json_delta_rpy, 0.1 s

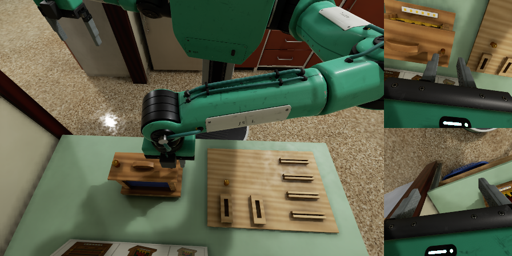R 345 -388 336, 0 0 -100, 0 100 0, 110. L 605 -19 193, 1 -1 -100, -21 98 -1, 34. Base. Camera 768 82 656, -51 -15 -85, -25 97 -2

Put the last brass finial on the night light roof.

{"left": {"position": {"x": -4.8, "y": 22.8, "z": -3.5}, "rotation": {"roll": 0.1, "pitch": 0.2, "yaw": 0.0}}}
